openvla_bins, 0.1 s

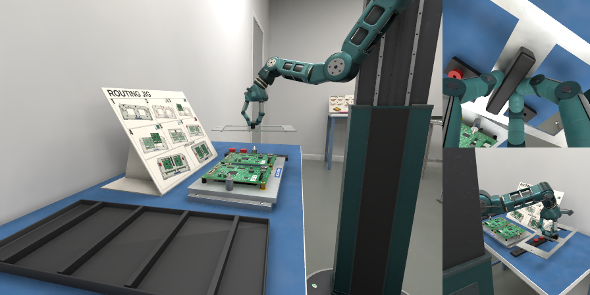R 151 -108 1006, 0 98 22, 99 3 -14, 11, tips 0 -24 153, 7 4 147, -7 4 147. Base. Camera 232, -2 -98 -21

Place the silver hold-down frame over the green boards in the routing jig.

128 130 109 128 106 125 14 128 128 128 129 127 129 127 128 129 128 128 128
